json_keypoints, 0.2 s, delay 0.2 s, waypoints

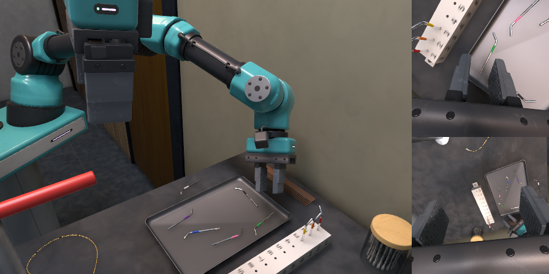R 753 -216 400, -9 -10 -99, -79 62 0, 94. L 877 75 91, 23 -53 -82, -96 2 -28, 26. Camera 992 -433 530, -40 75 -53, 88 47 0
{"right": {"points": [763.3, -203.3, 518.7, 797.5, -250.8, 399.5, 708.0, -180.7, 400.1]}, "left": {"points": [849.9, 138.6, 189.2, 854.9, 75.4, 84.7, 899.4, 74.4, 97.7]}}

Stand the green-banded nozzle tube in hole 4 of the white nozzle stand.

{"right": {"points": [762.8, -203.4, 518.6, 796.9, -251.1, 399.5, 708.3, -180.0, 399.8]}, "left": {"points": [857.3, 48.9, 202.7, 854.2, 64.6, 81.6, 897.5, 48.8, 87.3]}}
